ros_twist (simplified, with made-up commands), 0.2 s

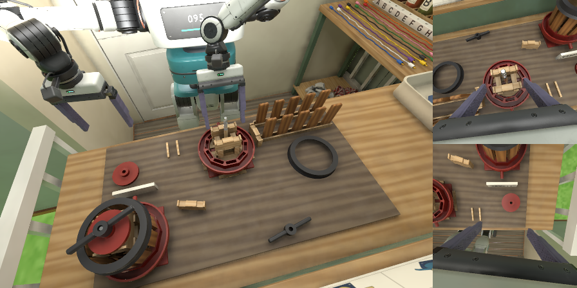R 400 -301 219, 0 0 -100, 0 -100 0, 128. L 398 61 175, 46 4 -89, 9 -100 0, 105. Base. Camera 797 26 664, -54 0 -84, 8 100 -5

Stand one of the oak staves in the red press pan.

right_twist: {linear: {x: 0.000, y: 0.000, z: 0.000}, angular: {x: 0.00, y: 0.00, z: 0.00}}
right_gripper: {position: 0.128}
left_twist: {linear: {x: -0.014, y: 0.104, z: 0.085}, angular: {x: 0.02, y: 0.32, z: -1.02}}
left_gripper: {position: 0.089}
cmd_vel: {linear: {x: 0.000, y: 0.000}, angular: {z: 0.00}}
